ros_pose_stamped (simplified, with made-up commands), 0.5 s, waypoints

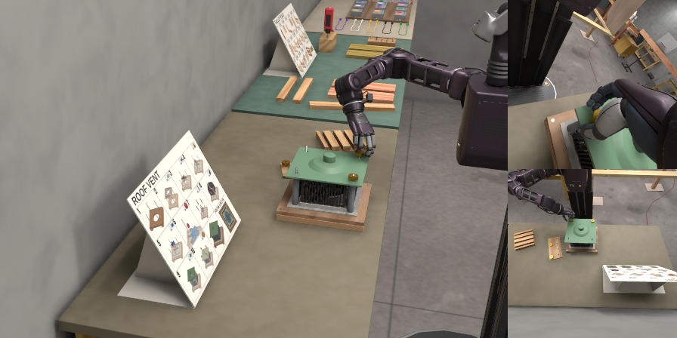R 388 -38 152, 0 -1 -100, -61 79 -1, 33, tips 13 17 105, 20 62 105, 5 62 105, -8 34 55, -18 33 50. Base. Camera 264 1825 951, 22 -88 -43, -97 -25 2
pose: {position: {x: 0.3883, y: -0.0376, z: 0.1521}, orientation: {x: 0.324, y: -0.946, z: 0.006, w: 0.002}}
gripper: {position: 0.0329}
thumb: {thumb_x: 0.0129, thumb_y: 0.0165, thumb_z: 0.1049}
index: {index_x: 0.0196, index_y: 0.0621, index_z: 0.1053}
middle: {middle_x: 0.0053, middle_y: 0.0620, middle_z: 0.1053}
ring: {ring_x: -0.0084, ring_y: 0.0342, ring_z: 0.0550}
little: {little_x: -0.0181, little_y: 0.0326, little_z: 0.0500}
base: {forward: 0.0000, left: 0.0000, turn_left: 0.000}

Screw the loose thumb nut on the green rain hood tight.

pose: {position: {x: 0.4157, y: -0.0022, z: 0.1515}, orientation: {x: 0.324, y: -0.946, z: 0.001, w: 0.001}}
gripper: {position: 0.0320}
thumb: {thumb_x: 0.0131, thumb_y: 0.0158, thumb_z: 0.1051}
index: {index_x: 0.0195, index_y: 0.0613, index_z: 0.1054}
middle: {middle_x: 0.0053, middle_y: 0.0605, middle_z: 0.1053}
little: {little_x: -0.0179, little_y: 0.0326, little_z: 0.0501}
base: {forward: -0.0001, left: 0.0000, turn_left: 0.000}
